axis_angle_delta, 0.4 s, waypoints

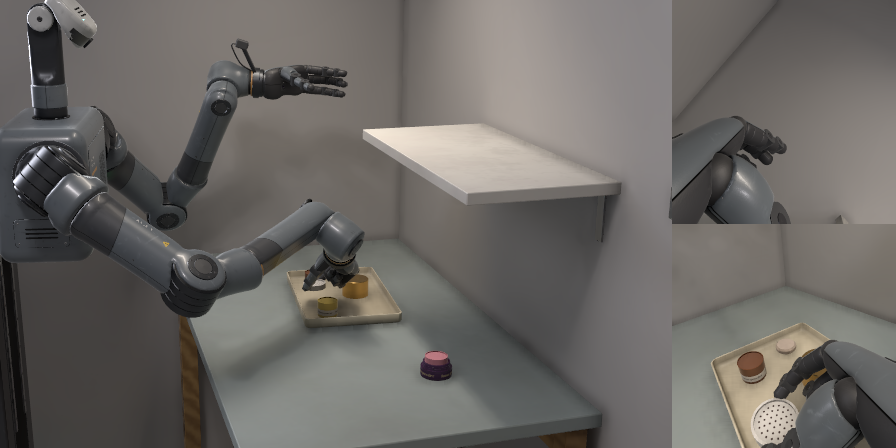R 556 91 55, -50 40 -77, 69 72 -8, 27, tips 16 15 123, 26 74 125, 6 44 67, -13 42 60. L 584 237 453, 76 -64 -11, -65 -76 -5, 96, tips 17 13 122, 29 -106 124, 6 -107 125, -18 -107 121. Camera 403 -1861 754, 9 96 -28, 100 -10 0

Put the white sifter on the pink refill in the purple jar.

right position: 2.6 -9.8 1.3; rotation: 0.01 0.00 -1.00 24.8; gripper: 1.2; thumb: 0.1 0.6 -0.1; index: 0.0 -0.6 -0.1; middle: 0.0 0.0 0.0; ring: 0.0 0.0 0.0
left position: 0.0 -0.1 0.0
